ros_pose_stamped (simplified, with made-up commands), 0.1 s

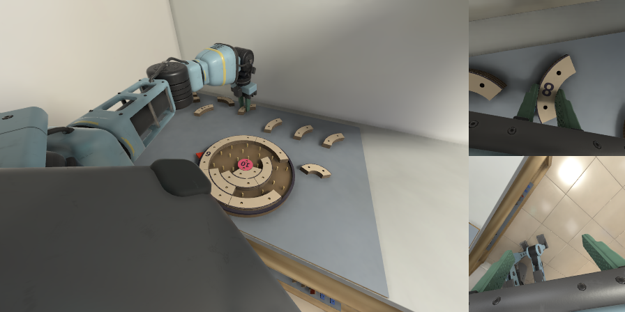R 376 -328 181, 0 0 -100, -17 -99 0, 110. L 658 565 28, 15 2 -99, 11 -99 0, 28. Base. Head 52 47. Camera 204 63 410, 42 54 -73, 79 -62 0
right_pose: {position: {x: 0.3763, y: -0.3275, z: 0.1807}, orientation: {x: -0.996, y: 0.084, z: -0.001, w: 0.001}}
right_gripper: {position: 0.1100}
left_pose: {position: {x: 0.6580, y: 0.5652, z: 0.0283}, orientation: {x: -0.996, y: -0.055, z: -0.077, w: 0.004}}
left_gripper: {position: 0.0276}
base: {forward: 0.0000, left: 0.0000, turn_left: 0.000}
head: {pan: 0.908, tilt: 0.819}

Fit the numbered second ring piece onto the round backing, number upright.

left_pose: {position: {x: 0.6581, y: 0.5652, z: 0.0416}, orientation: {x: -0.995, y: -0.054, z: -0.078, w: 0.004}}
left_gripper: {position: 0.0251}
base: {forward: -0.0001, left: -0.0001, turn_left: 0.000}
